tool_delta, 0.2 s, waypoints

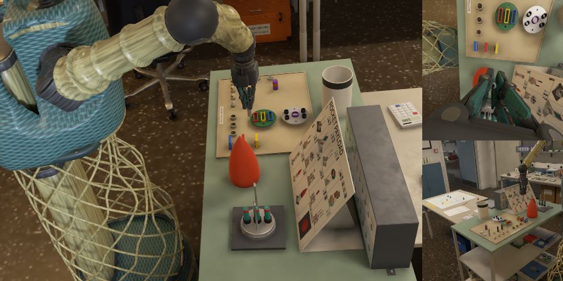R -18 1078 1374, 0 100 0, 97 0 -22, 7. Base. Camera 1349, -9 67 74, 99 13 0

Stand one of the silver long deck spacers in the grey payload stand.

R356532477500499490493 B500500500
